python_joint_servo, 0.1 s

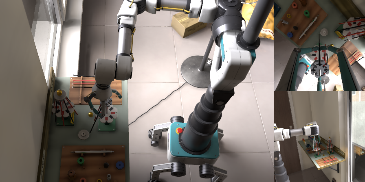R joints 91 10 -95 100 83 -79 164, 539 146 167, 9 10 -99, 30 -95 -7, 81, tips 0 -8 200, 7 3 200, -108 63 186. Torso joints 364. Base. Camera 421 857 1493, -3 -53 -84, -100 -5 6
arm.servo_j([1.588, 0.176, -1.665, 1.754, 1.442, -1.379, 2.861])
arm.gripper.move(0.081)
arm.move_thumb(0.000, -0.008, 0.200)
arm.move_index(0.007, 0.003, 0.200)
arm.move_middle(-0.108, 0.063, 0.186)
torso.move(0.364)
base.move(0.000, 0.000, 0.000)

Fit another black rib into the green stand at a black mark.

arm.servo_j([1.580, 0.191, -1.672, 1.779, 1.430, -1.374, 2.873])
arm.gripper.move(0.066)
arm.move_thumb(0.000, -0.003, 0.198)
arm.move_index(0.003, -0.003, 0.198)
